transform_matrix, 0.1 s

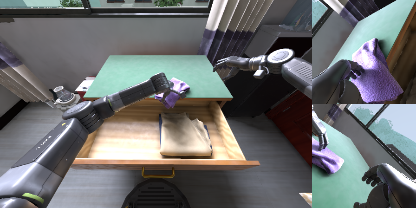R 684 -364 289, 35 22 -91, 64 66 40, 54, tips 15 13 124, 21 81 125, 4 81 125, -13 82 121, -27 84 110. L 627 -65 180, 18 8 -98, -87 47 -12, 84, tips 15 1 125, 21 -98 125, 4 -97 125, -12 -93 122, -28 -94 107. Base. Head 0 39. Camera 171 -3 631, 65 0 -76, 0 -100 0
right matrix: -0.685 0.641 0.347 0.684 0.723 0.656 0.216 -0.364 -0.089 0.399 -0.913 0.289; gripper: 0.054; thumb: 0.015 0.013 0.124; index: 0.021 0.081 0.125; middle: 0.004 0.081 0.125; ring: -0.013 0.082 0.121; little: -0.027 0.084 0.110
left matrix: -0.453 -0.874 0.176 0.627 -0.878 0.472 0.080 -0.065 -0.153 -0.118 -0.981 0.180; gripper: 0.084; thumb: 0.015 0.001 0.125; index: 0.021 -0.098 0.125; middle: 0.004 -0.097 0.125; ring: -0.012 -0.093 0.122; little: -0.028 -0.094 0.107
base: 0.000 0.000 0.000
head: 0.000 0.680

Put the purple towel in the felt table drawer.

right matrix: -0.685 0.640 0.347 0.684 0.723 0.657 0.216 -0.364 -0.089 0.398 -0.913 0.289; ring: -0.013 0.081 0.121; little: -0.027 0.083 0.110
left matrix: -0.424 -0.881 0.212 0.622 -0.894 0.444 0.056 -0.063 -0.144 -0.166 -0.976 0.185; gripper: 0.090; thumb: 0.015 0.006 0.125; index: 0.021 -0.100 0.125; middle: 0.004 -0.100 0.125; ring: -0.012 -0.100 0.121; little: -0.028 -0.100 0.105
